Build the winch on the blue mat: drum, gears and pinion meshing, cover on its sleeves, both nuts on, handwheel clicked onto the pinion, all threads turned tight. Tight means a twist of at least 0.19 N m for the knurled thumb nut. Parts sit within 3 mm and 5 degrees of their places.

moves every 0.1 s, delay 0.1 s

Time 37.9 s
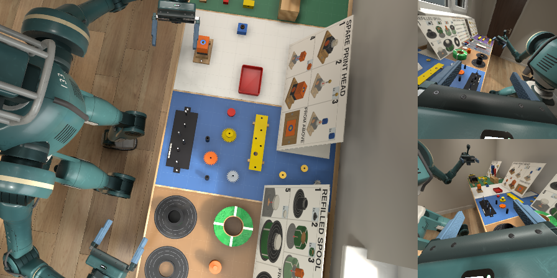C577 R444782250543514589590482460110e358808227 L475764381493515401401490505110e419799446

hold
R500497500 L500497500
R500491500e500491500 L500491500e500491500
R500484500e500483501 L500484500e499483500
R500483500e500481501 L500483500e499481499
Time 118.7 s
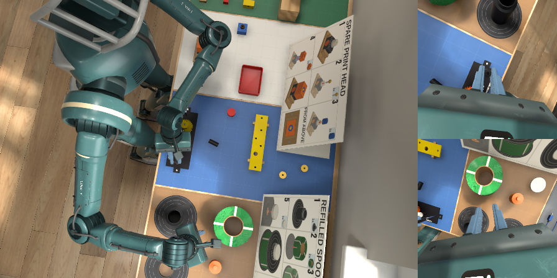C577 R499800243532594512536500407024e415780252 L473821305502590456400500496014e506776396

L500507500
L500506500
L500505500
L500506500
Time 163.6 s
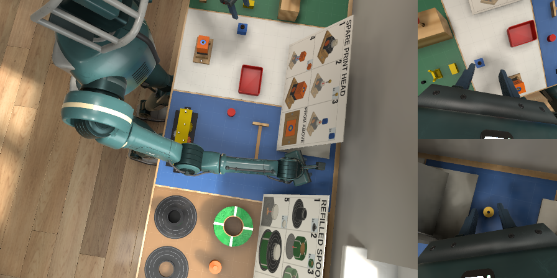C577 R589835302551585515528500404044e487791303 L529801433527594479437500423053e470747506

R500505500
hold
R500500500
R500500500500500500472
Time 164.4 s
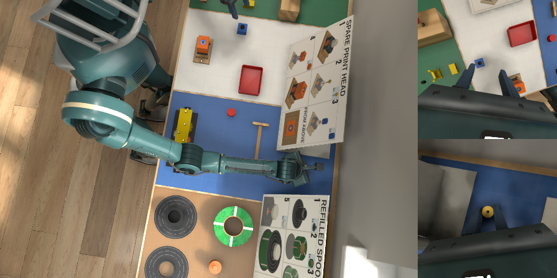C577 R589837302551585515528500404025e486792303 L529800433527594479437500423053e470747506

hold
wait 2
R500489500
R499476500
R495463502500499500500
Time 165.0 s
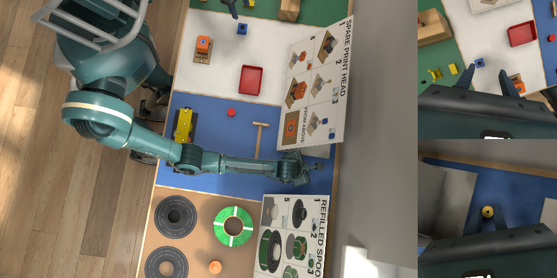C577 R589834302551585515528500404024e486792303 L529801433527594479437500423053e470747506

R488458505500496500500e496502492
R473468512500491500500e485513490
R458484518500486501500e475524491
R450496522500484501500e468528492 L500500500
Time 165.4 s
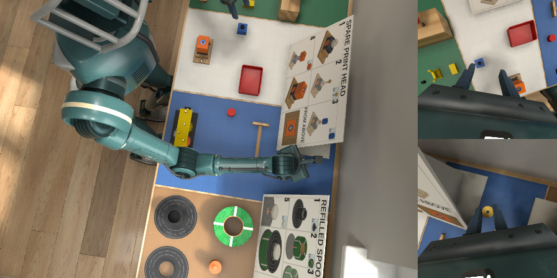C577 R581820306550585519537499407024e483794300 L529801433527594479437500423053e470747506

R448499523501483501500
R447500523501483501500
R447501523500483501500
R447501523500483501500
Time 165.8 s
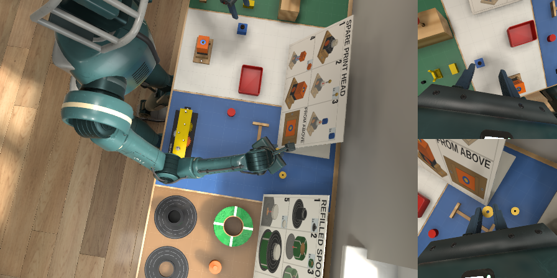C577 R558819315544585530558499418024e469805297 L529800433527594479437500423053e470747506

R447501523501483501500e468515493
R447500522501483500500e468513492
R446500523501483500500e469511495
R446500523501483501500e469509496
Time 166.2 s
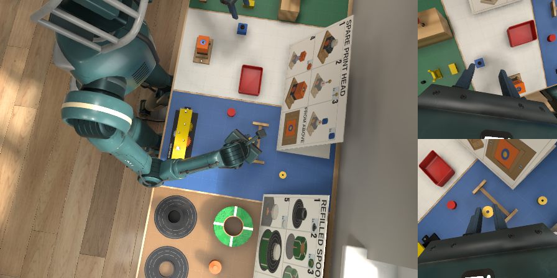C577 R536819325535585540576499435024e456812295 L529801433527594479437500423053e470747506

R447501523500483501500
R447501522500483501500
R446500522501484501500e470502488
R447500522501484501500e471498481
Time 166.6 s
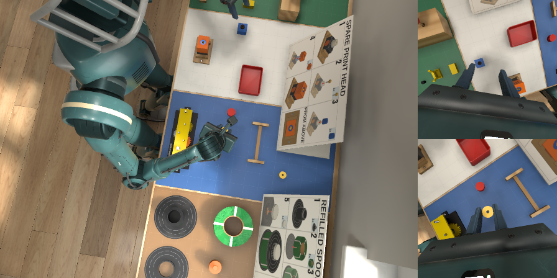C577 R513819334525585547589499454024e442816293 L529801433527594479437500423053e470747506

R449500521500484501500e474497484
R459501517500487500500e480495486
R470501512501490500500e486493484
R483502507501494501500e492495488
